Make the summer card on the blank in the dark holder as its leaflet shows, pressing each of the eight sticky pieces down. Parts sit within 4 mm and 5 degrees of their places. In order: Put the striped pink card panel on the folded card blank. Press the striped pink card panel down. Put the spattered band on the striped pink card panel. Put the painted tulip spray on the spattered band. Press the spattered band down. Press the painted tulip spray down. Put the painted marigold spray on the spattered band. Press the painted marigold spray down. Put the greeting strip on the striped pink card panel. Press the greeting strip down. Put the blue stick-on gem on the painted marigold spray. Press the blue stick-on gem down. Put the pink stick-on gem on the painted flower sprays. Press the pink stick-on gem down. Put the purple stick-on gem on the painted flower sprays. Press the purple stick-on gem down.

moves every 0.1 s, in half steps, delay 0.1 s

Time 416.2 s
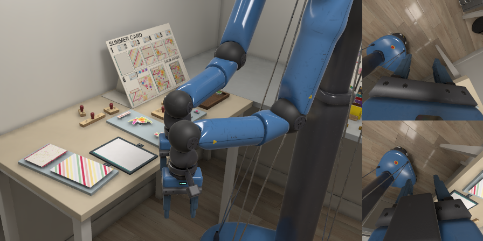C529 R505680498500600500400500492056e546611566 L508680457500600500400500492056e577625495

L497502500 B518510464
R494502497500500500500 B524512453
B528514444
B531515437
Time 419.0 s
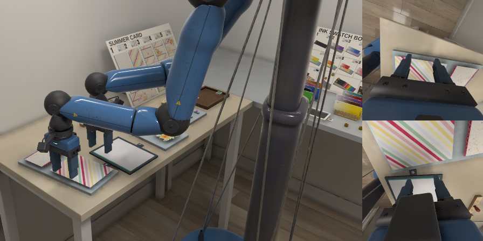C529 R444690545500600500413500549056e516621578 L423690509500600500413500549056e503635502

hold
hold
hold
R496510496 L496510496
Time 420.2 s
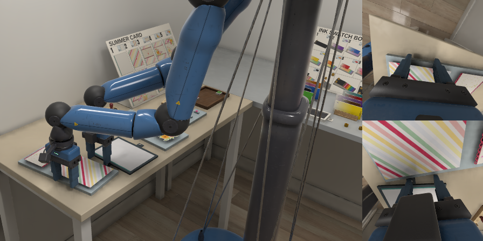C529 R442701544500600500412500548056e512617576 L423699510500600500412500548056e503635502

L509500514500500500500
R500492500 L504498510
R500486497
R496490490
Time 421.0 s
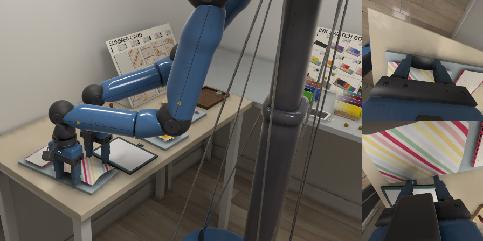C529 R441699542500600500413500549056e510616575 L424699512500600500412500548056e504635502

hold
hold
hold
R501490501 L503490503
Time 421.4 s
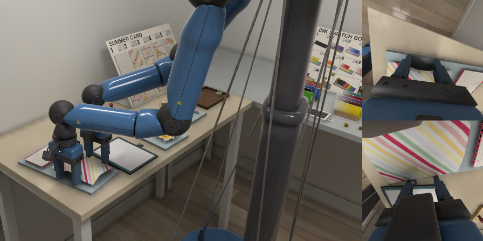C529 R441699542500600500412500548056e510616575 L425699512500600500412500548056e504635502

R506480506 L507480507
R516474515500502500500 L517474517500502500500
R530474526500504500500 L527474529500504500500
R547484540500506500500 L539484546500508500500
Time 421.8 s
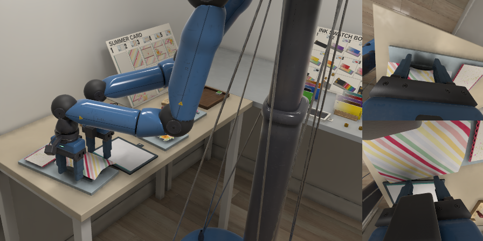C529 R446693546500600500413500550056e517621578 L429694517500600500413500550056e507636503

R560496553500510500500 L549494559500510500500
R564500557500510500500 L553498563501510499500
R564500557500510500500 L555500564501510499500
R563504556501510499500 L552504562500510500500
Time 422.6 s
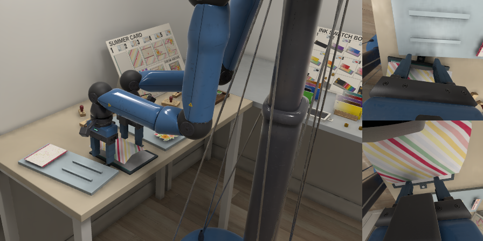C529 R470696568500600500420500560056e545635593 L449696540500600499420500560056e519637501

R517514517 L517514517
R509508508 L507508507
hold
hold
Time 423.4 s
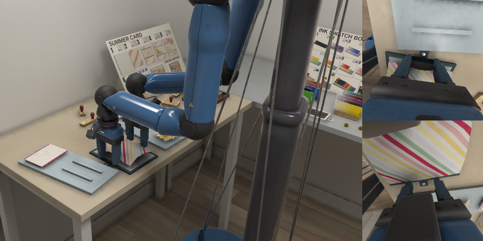C529 R473700570500600500420501560056e548635595 L452700542500600500420500560056e520637500

R501508499 L501510499
R503504503 L499504499
R503502506 L496500496
R504500507 L494500494
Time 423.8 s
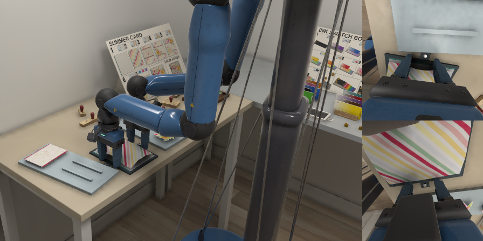C529 R473701570500600500420500560056e549636595 L452701541500600500420500560056e520637500

R506500506 L496500496
R504500504 L497498494
R504496504 L497494494
R504484504 L497484494
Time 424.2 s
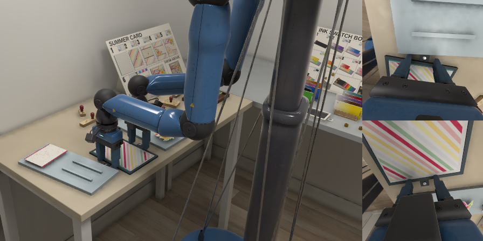C529 R474701571500600500420501560056e550636595 L451701540500600500420500560056e520637500

R503472506 L496474496
R501480504 L499480499
hold
hold
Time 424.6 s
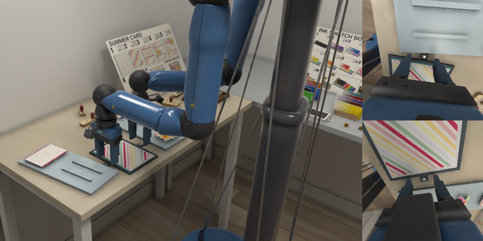C529 R474697572500600500420500560056e551636596 L450697540500600500420500560056e520637500

hold
L500488500500502500538
L494476500500500500500
L467472502500498500500
R500498497 L439474505500496500500
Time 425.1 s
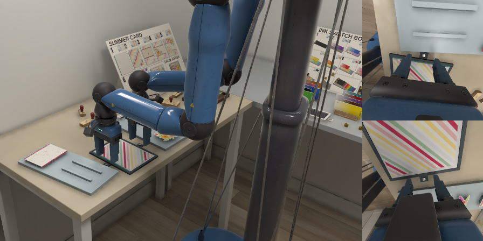C529 R474697572500600500420500560056e550636596 L449694540500600500420500560059e517637502

R496500487 L415484507500494500500
R491500475 L403496508500492500500
R487500454 L400500508500492500500
R484500437 L398498507500492500500
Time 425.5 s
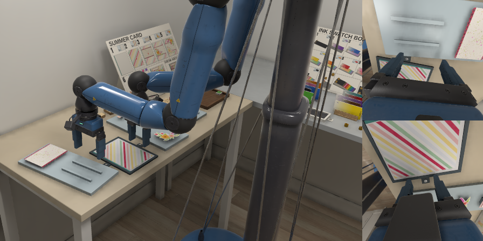C529 R473697567500600500420500560056e547635594 L430691541500600500417500556094e500634509

R481502431 L398498507500494500500
R482506435 L403498508500494503500
R488512452 L412502507500494503500
R493516473 L427506507501494501500
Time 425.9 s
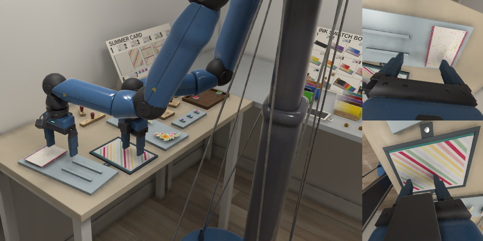C529 R469699553500600500420500560056e540633588 L408692543500600500414500551094e480626515

R497514489 L451510505
R501512499 L475512503499498501500
R500510500 L490508502
R501510501
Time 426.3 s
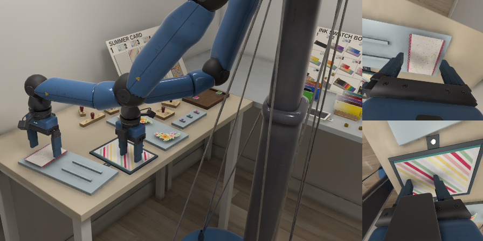C529 R468701551500600500420500560056e539633587 L398694544500600500413501549094e472621517

hold
hold
hold
hold
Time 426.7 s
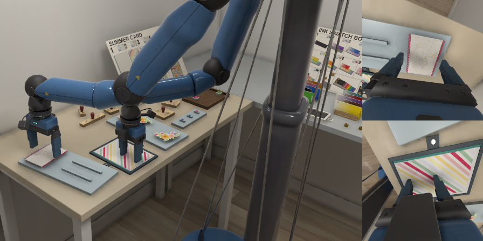C529 R468701551500600500420500560056e539633587 L398694544500600500413500549094e472621517

hold
R501492501 L500510503
R501476501 L499518504501498499500
R500476500500500500500 L500518503
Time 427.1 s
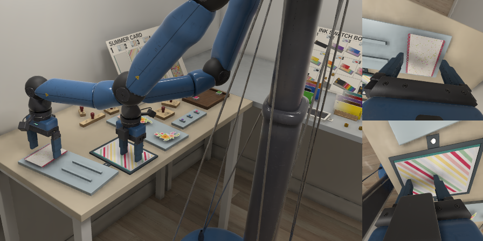C529 R469699551500600500420500560056e539633587 L398696544500600500413500549094e471621518

L501516501
L503510500
hold
hold
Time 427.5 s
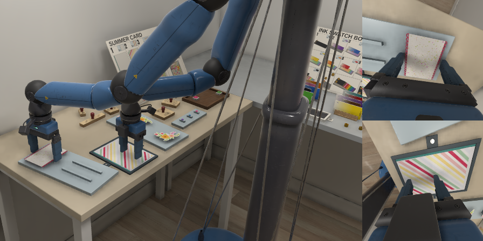C529 R469698551500600500420500560056e539633587 L398698544501600500412500548094e471620518

hold
L500500500500500500497
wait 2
L500500500500500500497
hold
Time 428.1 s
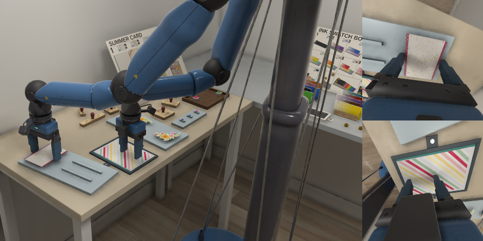C529 R469698551500600500420500560056e539633587 L398699544501600500412500548088e471620518

L500498500500500500497
hold
L500500500
hold
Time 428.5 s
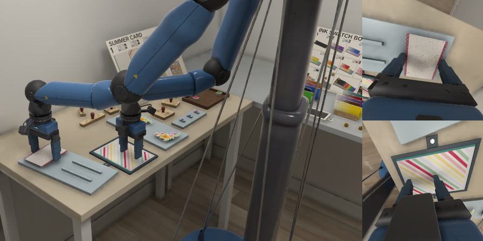C529 R469698551500600500420500560056e539633587 L398699544501600500412500548087e471620518

hold
R500490500 L500490500
R503478503 L503478500
R519470518500506500500 L517472503
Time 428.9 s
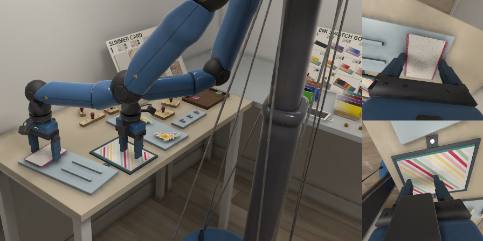C529 R469696551500600500420500560056e540633588 L398696544501600500412500548087e471621518

R536470535500514500500 L533470507500502500500
R553480552500522500500 L557476511500504500500
R565492563500524500500 L578486514500506500500
R569498567501526499500 L591496519500506500500
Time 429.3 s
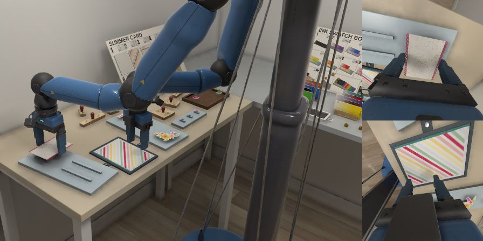C529 R477691560500600500428500570056e552636595 L407692546500600500413500550087e483628516

R569500567501526499500 L595500517500504500500
R567500566501526501500 L596502516500504500500
R566502564503524500500 L596502518500506500500
R559506557501522499500 L596500518500506497500
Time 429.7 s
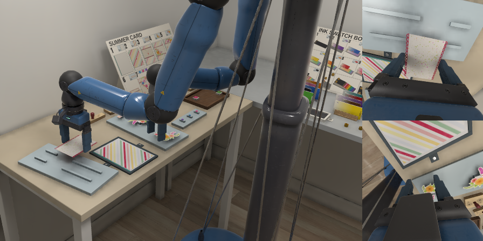C529 R493691575500600500443500582056e570636602 L428691550499600500415499553087e501634511

R547508549500520500500 L596500518500506497500
R530512532500514500500 L595506517500506500500
R517514517501508499500 L588514516500506500500
R509510506 L574526513
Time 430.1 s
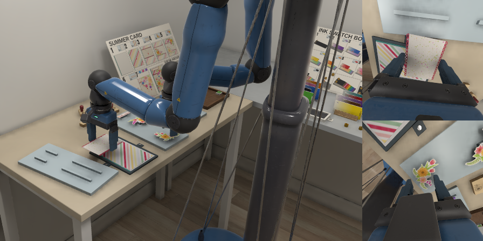C529 R502693584500600500455500589056e579635604 L450692554499600500418499557087e515637505

L555534509501504499500
L537530508
L523522505
L511510503
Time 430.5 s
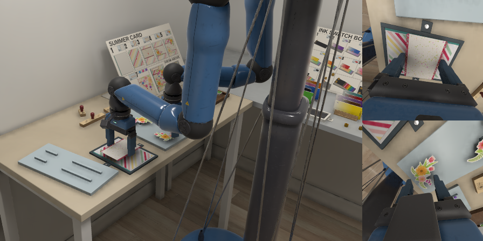C529 R502694584500600501455500589056e580635604 L461698556500600500419499559087e519637501

L503502500
hold
hold
R499508501 L501504499499502499500
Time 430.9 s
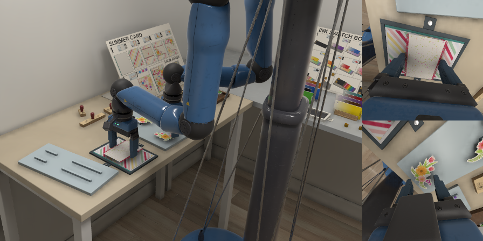C529 R502694584500600501455500589056e580635604 L461699556500600500419500559087e519637501

R500516503499500501500 L501508499
R501520501 L500510500
R500518500 L500508500
R500510500 L500504500
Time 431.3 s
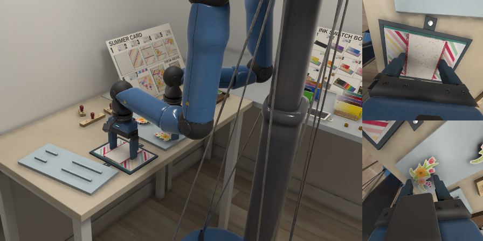C529 R502698585500600500455500589056e580635604 L462701556500600500420501560087e519637501

hold
hold
hold
R500500500500502500497 L500500500500500500507
hold
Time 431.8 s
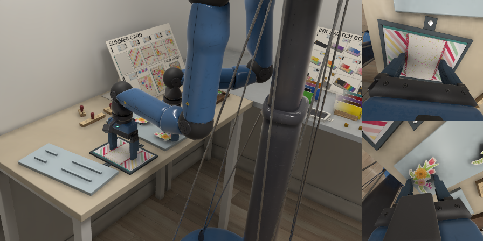C529 R502698585500600500456500590056e580635604 L462701556500600500420500560087e519637501

hold
R500498500500498500497
hold
R500500500500500500497
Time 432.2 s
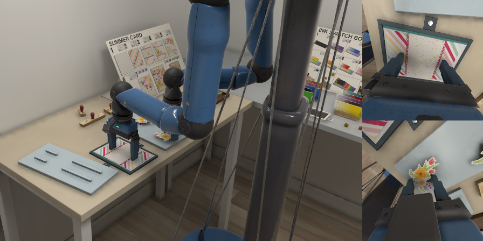C529 R502698585500600500455500589050e580635604 L462701556500600500420500560094e519637501

hold
R500500500500500500497
hold
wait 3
L501492499
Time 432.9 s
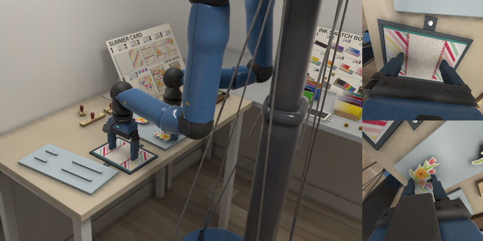C529 R502698585500600500455500589046e580635604 L462701556500600500420500560094e519637501

L506486494
L520488486
L534496474
L539500471
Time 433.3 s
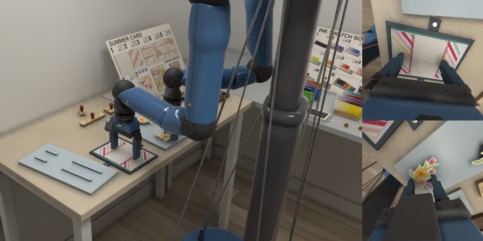C529 R502698585500600500455500589046e580635604 L466699553500600500420500560094e523637498

L539502471
L529504478
L518506487
L508510494
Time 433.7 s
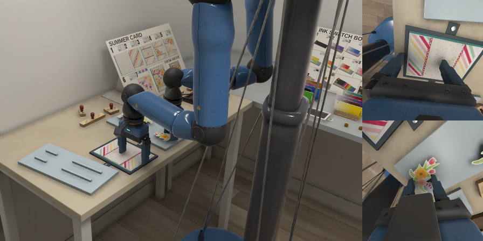C529 R502698585500600500455500589046e580635604 L472700548500600500420500560094e528636492

L501512499
L500512500
L500514500
hold
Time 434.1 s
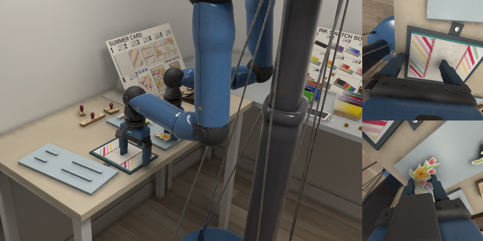C529 R503698584500600500455500589046e580635604 L472701548499600501420499560093e529636492

hold
hold
L500500500
R499498501 L499488499
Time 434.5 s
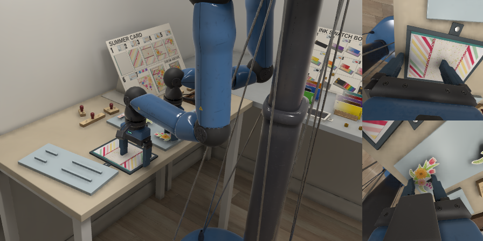C529 R503698585500600500455500589046e580635604 L472701548499600500420499560094e529636491

R499488501 L487464487
R497478497 L474446475
R486470483 L461454460
R471468466 L451470450
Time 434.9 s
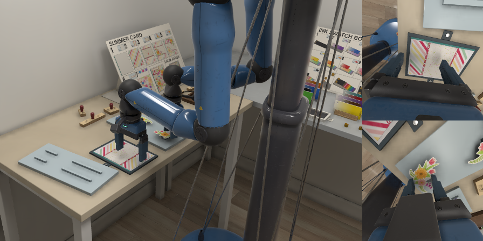C529 R501694583500600500455500589046e578635603 L467692543500600500420500560094e529636493

R453478448 L444484446
R437490433 L438494443
R430498426 L440498441
R430500423500498500500 L440496441
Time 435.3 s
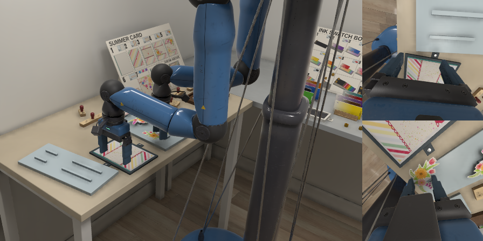C529 R488691569500600500455500589046e562637599 L454690530501600500420500560094e527637497

R430500423 L443496441
R431504425 L443494441
R441520434 L443496441
R454534450 L441496443
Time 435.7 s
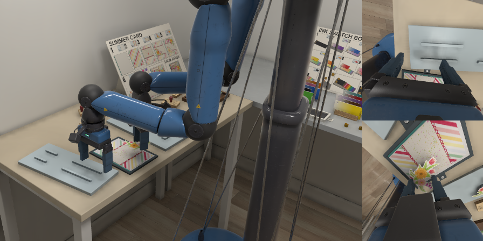C529 R474693553500600501455499589046e544634590 L441689517501600500420500560094e519637501

R468532466499498501500 L446496447
R481522482 L451496453
R493512493 L464496465
L478496476
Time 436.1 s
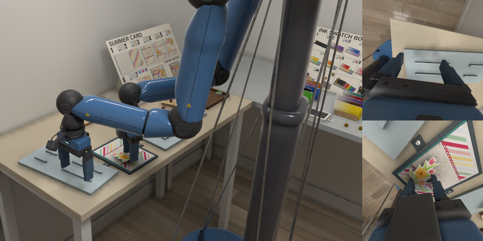C529 R468699548500600500454500589046e539633586 L431689507501600500420500560094e510636501

L491498489
L497498497
hold
hold
R501504499
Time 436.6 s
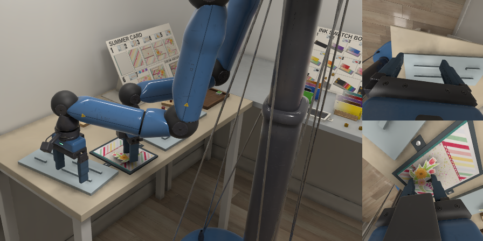C529 R469699548499600500454500589046e539633586 L429688505501600500420500560094e509636501

R501510499500500497500
R501510499
R499508499
hold
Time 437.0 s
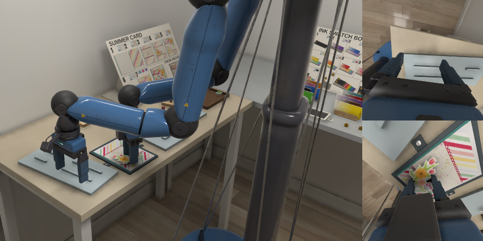C529 R469701548501600500454500589046e538632586 L429688505500600500420500560094e509636501

hold
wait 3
R503500500
hold
R501500501
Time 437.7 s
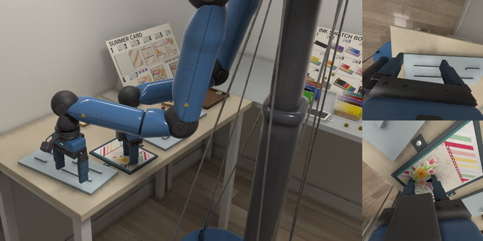C529 R469701548501600500454500589046e538632586 L429688505500600500420500560094e509636501

hold
hold
R500500500500500500520
hold
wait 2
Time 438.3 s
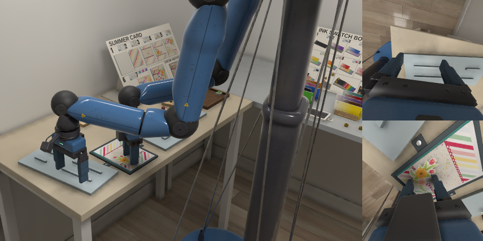C529 R469701548501600500454500589066e538632586 L429688505500600500420500560094e509636501

hold
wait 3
R500490497
R501482490
R501486470
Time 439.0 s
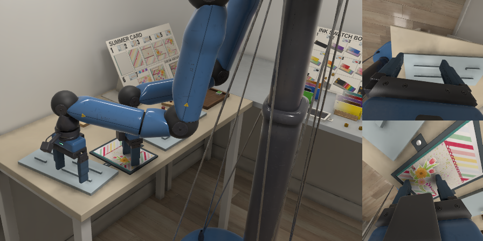C529 R469700547501600500454500589066e538632586 L429688505500600500420501560094e509636501

R502496455
R502502458
R500506472
R501510487
